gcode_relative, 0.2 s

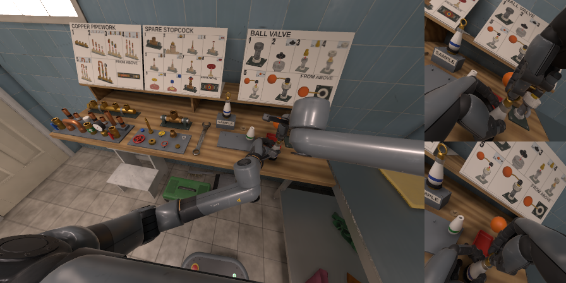R 548 -197 131, 7 -2 -100, 95 -30 7, 0, tips 15 42 122, 24 54 124, 6 53 124, -13 41 59. L 543 -193 71, 36 -85 -39, -92 -39 0, 21, tips 17 -27 124, 25 -63 125, 6 -66 124, -14 -43 57. Camera 128 10 515, 68 9 -73, 13 -99 0

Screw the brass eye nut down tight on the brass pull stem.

T1 G91 G1 X1.0 Y-1.0 Z-0.1 A-0.1 B-0.5 C-22.5 S0.0
T2 G91 G1 X0.0 Y0.1 Z0.0 A0.0 B0.0 C0.0 S6.3
